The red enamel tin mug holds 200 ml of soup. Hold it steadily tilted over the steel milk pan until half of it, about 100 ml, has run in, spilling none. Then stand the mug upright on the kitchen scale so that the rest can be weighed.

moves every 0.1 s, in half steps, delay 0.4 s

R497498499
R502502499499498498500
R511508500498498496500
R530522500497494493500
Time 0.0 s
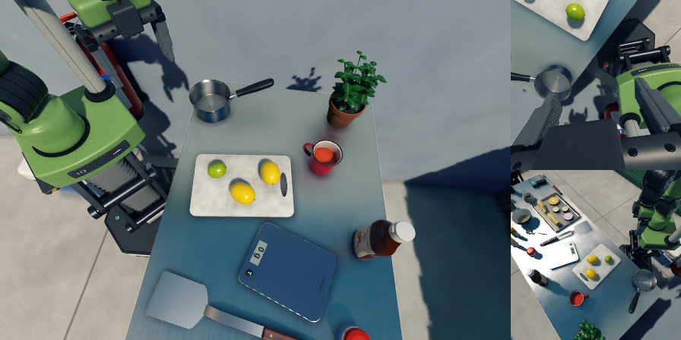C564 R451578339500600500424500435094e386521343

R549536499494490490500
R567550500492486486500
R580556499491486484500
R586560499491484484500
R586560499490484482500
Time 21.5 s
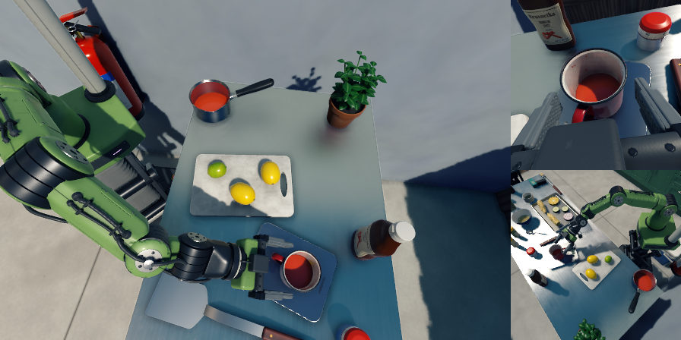C564 R522642257585551492491499400094e424582289

R494480500
hold
hold
R496498502
hold
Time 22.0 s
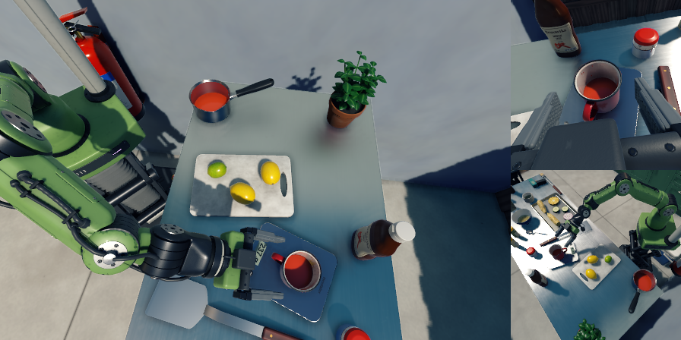C564 R516629258585552492491499400094e418567290

hold
hold
hold
hold
hold
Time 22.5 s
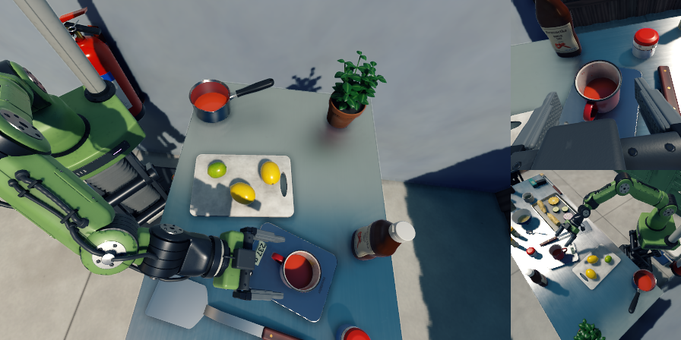C564 R516629258585552492491499400094e418566290

hold
hold
hold
hold
hold
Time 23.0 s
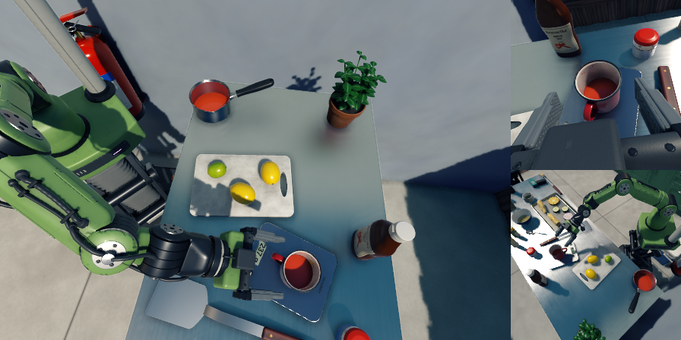C564 R516629258585552492491499400094e418566290

hold
hold
hold
hold
hold
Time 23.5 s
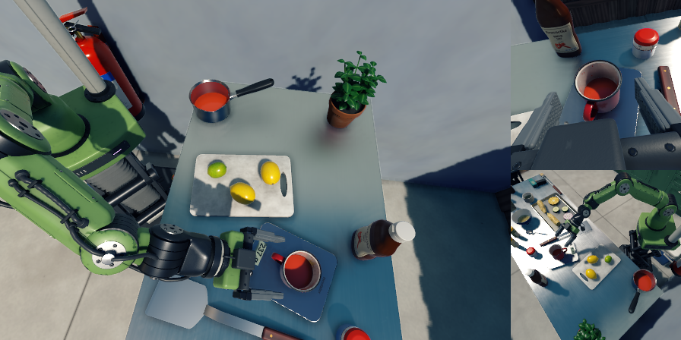C564 R516629258585552492491499400094e418566290

done
